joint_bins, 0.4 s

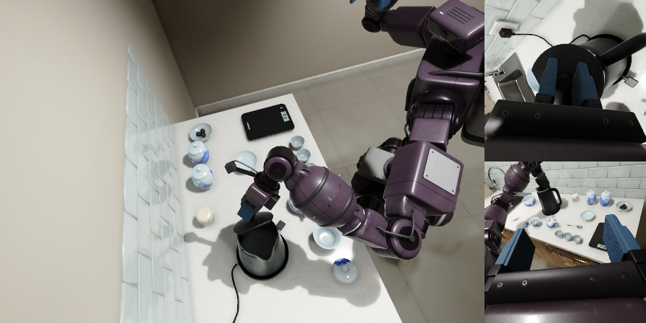R joints 68 38 -4 139 -99 67 28, 420 -41 459, 24 96 -10, 97 -25 -5, 94. L joints -9 80 47 100 -133 99 -13, 427 751 292, 26 61 -75, 8 -79 -61, 23. Torso joints 223. Camera 209 951 981, 39 -40 -83, -84 -53 -13

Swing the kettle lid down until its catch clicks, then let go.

128 128 128 128 128 128 128 255 136 99 155 125 145 115 127 1 128
